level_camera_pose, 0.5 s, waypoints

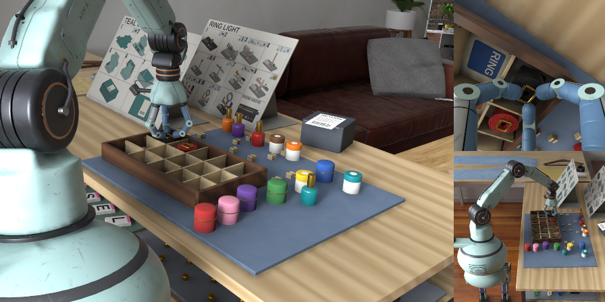R -118 472 1309, 4 100 -1, 71 -2 71, 21, tips 0 -19 132, 16 9 132, -16 9 133. Base. Camera 518, 2 36 93, 100 -6 0
R471618577504600499571498571021t500500500i500500500m500500500 B500500500

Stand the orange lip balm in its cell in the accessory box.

R470618577504600499571498571028t500497500i503502500m497502500
